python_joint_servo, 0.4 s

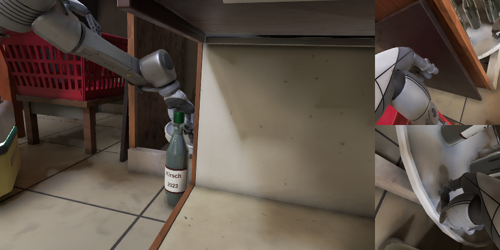R joints 40 13 -43 43 15 -48 8, 728 -227 30, -7 -41 -91, 89 39 -24, 0, tips 27 85 102, 25 118 132, 5 44 71, -11 41 63. L joints 11 -6 -31 131 -21 -110 21, 477 96 331, 0 0 -100, -100 0 0, 104, tips 9 10 133, 25 -112 135, 7 -113 135, -11 -113 131. Torso joints 292. Camera 395 -859 250, 47 85 -24, 88 -47 4
right.servo_j([0.690, 0.224, -0.747, 0.751, 0.265, -0.836, 0.138])
right.gripper.move(0.000)
right.move_thumb(0.027, 0.085, 0.102)
right.move_index(0.025, 0.118, 0.132)
right.move_middle(0.005, 0.044, 0.071)
right.move_ring(-0.011, 0.041, 0.063)
left.servo_j([0.193, -0.110, -0.535, 2.291, -0.368, -1.926, 0.372])
left.gripper.move(0.104)
left.move_thumb(0.009, 0.010, 0.133)
left.move_index(0.025, -0.112, 0.135)
left.move_middle(0.007, -0.113, 0.135)
left.move_ring(-0.011, -0.113, 0.131)
torso.move(0.292)

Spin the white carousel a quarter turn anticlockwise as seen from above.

right.servo_j([0.715, 0.203, -0.762, 0.678, 0.291, -0.857, 0.116])
right.move_index(0.031, 0.104, 0.134)
right.move_middle(0.006, 0.044, 0.069)
left.servo_j([0.196, -0.111, -0.535, 2.291, -0.368, -1.929, 0.371])
